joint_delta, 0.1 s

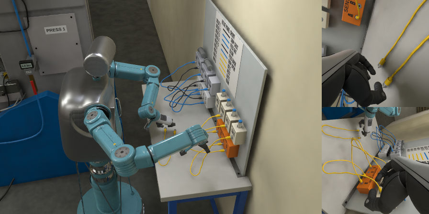R joints 116 72 -99 86 128 -66 -90, 533 -376 266, 50 0 -87, 0 100 0, 12, tips 17 28 106, 18 66 107, 6 43 74. L joints 83 6 -106 111 38 -110 89, 407 45 39, 5 47 -88, -99 12 0, 12, tips 17 -28 106, 17 -66 108, 6 -43 75. Torso joints 318. Base. Camera 218 -1319 1245, 10 79 -61, 99 -14 -2

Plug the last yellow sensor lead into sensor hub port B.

Rt500500500i500500500m499500500 L498491486492495496491501t500501499i500500500m500500500 B500500500
